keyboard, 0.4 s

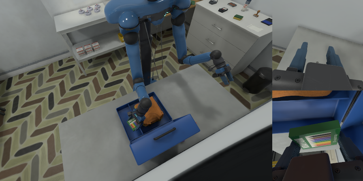R -91 905 303, -45 84 -32, 58 0 -81, 87. L 640 795 575, 45 57 -69, -84 0 -55, 46. Base. Camera 1823, -6 83 55, 100 8 0

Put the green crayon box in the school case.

R> a19 f45 s18 i1 e9 l2 x2
